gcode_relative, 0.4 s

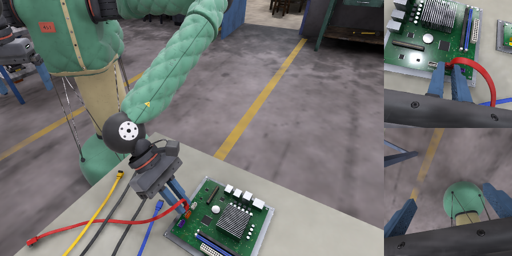R 638 64 219, 0 0 -100, 0 -100 0, 110. L 945 457 47, 41 50 -76, 77 -63 0, 13. Camera 1224 461 505, -77 7 -64, 12 99 -3

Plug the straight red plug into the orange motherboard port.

T1 G91 G1 X0.0 Y0.1 Z0.0
T2 G91 G1 X-0.1 Y0.2 Z0.0 A0.0 B0.0 C0.0 S0.4
